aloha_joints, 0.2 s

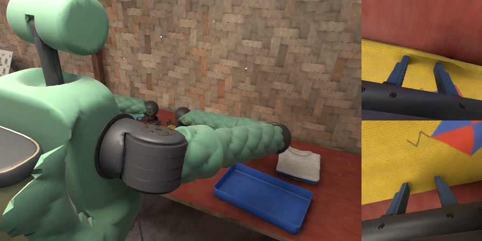R joints 72 25 -95 95 -107 75 -22, 740 33 802, 0 7 -100, 100 7 0, 48. L joints 69 46 -91 103 73 -74 -27, 730 188 801, 0 -8 -100, 100 6 -1, 48. Torso joints 735. Base. Camera -312 -506 1644, 78 40 -49, 45 -89 0
[1.197, 0.798, -1.592, 1.804, 1.275, -1.285, -0.469, 0.44, 1.251, 0.437, -1.656, 1.659, -1.866, 1.312, -0.384, 0.44, 0.735, 0.000, 0.000, 0.000]

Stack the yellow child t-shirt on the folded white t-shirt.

[1.194, 0.796, -1.593, 1.800, 1.273, -1.283, -0.470, 0.44, 1.248, 0.436, -1.658, 1.655, -1.869, 1.309, -0.386, 0.44, 0.735, 0.000, 0.000, 0.000]
